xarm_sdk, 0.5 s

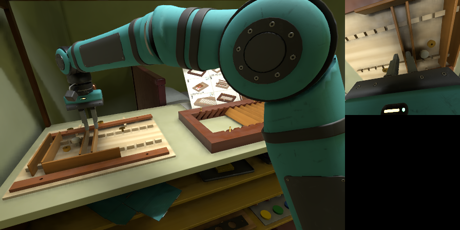R 555 601 92, 0 0 -100, -27 96 0, 20. Base. Camera -43 322 346, 93 -2 -37, -4 -100 -7
arm.set_servo_cartesian([555.5, 600.8, 91.9, -180.0, 0.0, -164.2])
arm.set_gripper_position(153)
base.move(0.0, 0.0, 0.0)

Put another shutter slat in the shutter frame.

arm.set_servo_cartesian([555.0, 600.6, 84.8, -179.8, -0.1, -164.2])
